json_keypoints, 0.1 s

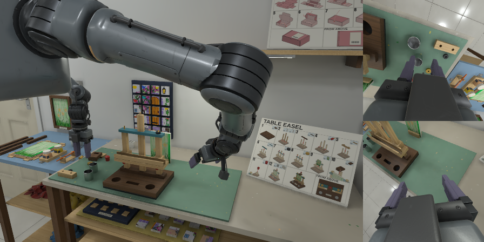R 487 -238 204, 28 68 -68, 93 -38 0, 94. L 262 315 123, -1 0 -100, -52 86 0, 44. Base. Camera -152 -757 605, 68 68 -29, 71 -71 0
{"right": {"points": [453.6, -320.0, 284.7, 434.2, -216.7, 203.6, 539.6, -259.6, 203.6]}, "left": {"points": [263.2, 315.1, 243.0, 245.9, 342.5, 123.2, 278.8, 288.0, 122.9]}, "base": [0.0, 0.0, 0.000]}

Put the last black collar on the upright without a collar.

{"right": {"points": [453.7, -319.5, 285.0, 434.3, -216.2, 203.9, 539.6, -259.0, 203.9]}, "left": {"points": [246.0, 357.2, 221.1, 230.5, 385.3, 101.2, 261.0, 329.4, 101.0]}, "base": [-0.1, -0.1, 0.000]}
